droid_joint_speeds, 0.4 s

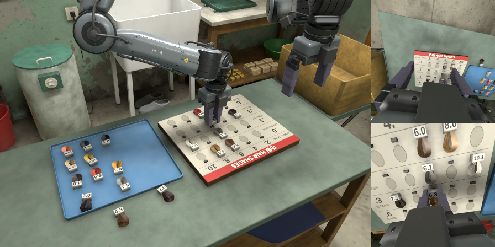R joints 9 24 -72 97 -50 -70 118, 165 -48 856, 0 -1 -100, 7 -100 1, 23. L joints 4 0 -30 111 5 -115 26, 389 62 1082, 0 0 -100, 0 -100 0, 94. Torso joints 658. Base. Camera 821 -481 1461, -70 35 -62, 45 89 1

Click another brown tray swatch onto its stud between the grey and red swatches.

[0.04, 0.01, -0.09, -0.05, 0.12, 0.05, -0.05, 1.00, 0.00, 0.00, 0.00, 0.00, 0.00, 0.00, 0.00, 0.00, 0.000, 0.000, 0.000, 0.000]
